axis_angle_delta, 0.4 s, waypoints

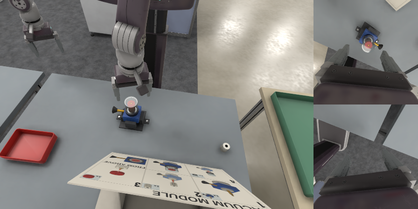R 227 -407 945, -1 -4 -100, 52 -85 3, 94. L 454 43 1005, -6 -3 -100, 36 -93 1, 94. Base. Camera 800 145 1449, -58 -3 -82, -13 99 6

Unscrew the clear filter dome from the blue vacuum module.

right position: 9.6 12.6 2.0; rotation: 0.86 -0.45 -0.24 23.7
left position: 0.1 -0.5 -0.7; rotation: 0.06 -0.17 -0.98 20.0
base: 0.0 0.0 0.0
